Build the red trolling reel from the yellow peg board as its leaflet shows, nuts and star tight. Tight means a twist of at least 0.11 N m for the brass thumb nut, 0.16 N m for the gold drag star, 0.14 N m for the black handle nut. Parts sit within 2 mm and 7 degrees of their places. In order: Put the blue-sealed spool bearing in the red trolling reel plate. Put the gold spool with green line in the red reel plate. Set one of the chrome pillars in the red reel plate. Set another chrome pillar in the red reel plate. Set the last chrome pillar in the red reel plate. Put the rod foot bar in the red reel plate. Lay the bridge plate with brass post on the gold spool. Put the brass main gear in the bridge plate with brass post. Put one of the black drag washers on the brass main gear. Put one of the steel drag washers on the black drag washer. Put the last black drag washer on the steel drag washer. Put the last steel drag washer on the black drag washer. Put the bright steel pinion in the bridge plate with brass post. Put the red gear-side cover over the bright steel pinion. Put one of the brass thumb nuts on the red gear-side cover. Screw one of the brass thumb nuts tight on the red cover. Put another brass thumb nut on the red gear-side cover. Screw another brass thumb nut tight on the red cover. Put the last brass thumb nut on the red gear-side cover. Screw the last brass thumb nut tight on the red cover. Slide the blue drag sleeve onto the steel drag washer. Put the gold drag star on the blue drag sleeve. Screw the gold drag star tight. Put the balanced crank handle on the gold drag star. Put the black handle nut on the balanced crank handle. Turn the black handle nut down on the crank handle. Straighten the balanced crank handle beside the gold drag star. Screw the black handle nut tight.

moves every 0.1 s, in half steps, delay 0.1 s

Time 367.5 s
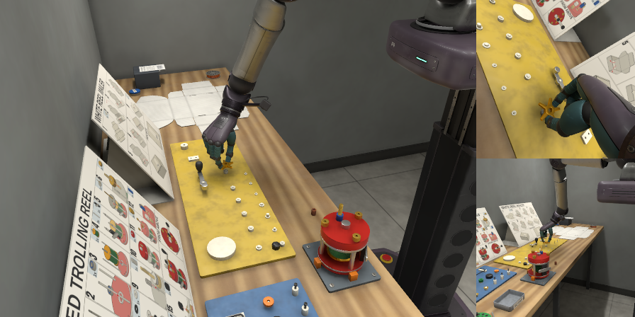C531 R486641477500600500437500422008t516529624i515560626m506544566r490541559l478541554e525520456

R552430434
R569442410500502500500m500500501
R580458396500502500500t500508498i501493498m500501500
R586466390500502500500t500509498i501491498m500501499r500501499l500500499
R586468390500502500500t501510497i502490497m500501498r500501498l500501498e541444420
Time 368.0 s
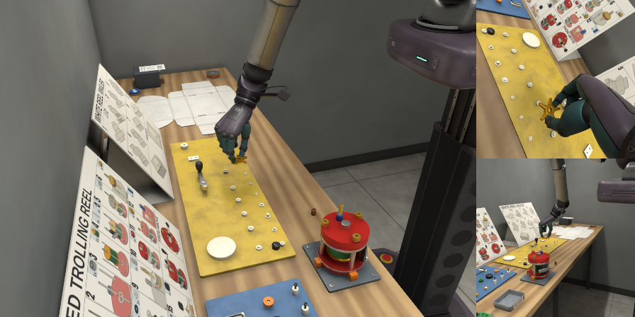C531 R497629462500600500436500423009t515529624i515560626m506544566r490541559l478541554e529504444

R586468390t501511497i502489497m500500497e545446419
R587468392499502498500t501512497i502488496m500500498r499501498e549450422
R587468392499504498500l500500499e554448423
R587468392t501511498i501489497
R587468392t502512497i502488496m500500499
